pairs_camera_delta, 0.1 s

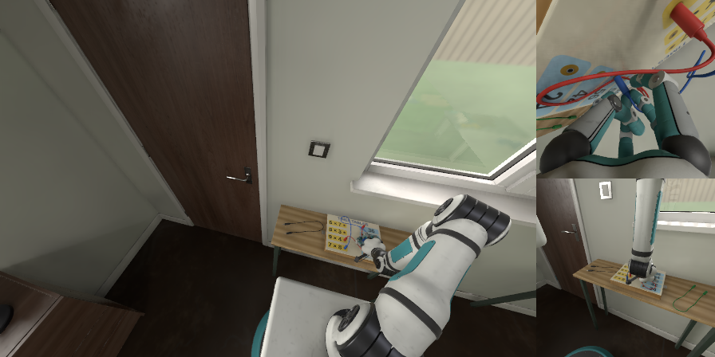R 535 330 978, 18 -12 98, 28 -95 -17, 15, tips 0 28 100, 23 -7 146, 7 8 145, -4 7 143, -23 -8 147. Base. Camera 1016, 0 -67 -74

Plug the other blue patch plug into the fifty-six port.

position x=+0 y=-4 z=-1 rotation rx=-0.3 ry=-0.1 rz=+0.1 grip=-7 thumb thumb_x=+0 thumb_y=+0 thumb_z=+0 index index_x=+0 index_y=+0 index_z=+0 middle middle_x=-11 middle_y=-9 middle_z=-8 ring ring_x=+8 ring_y=-6 ring_z=-6 little little_x=+0 little_y=+0 little_z=+0
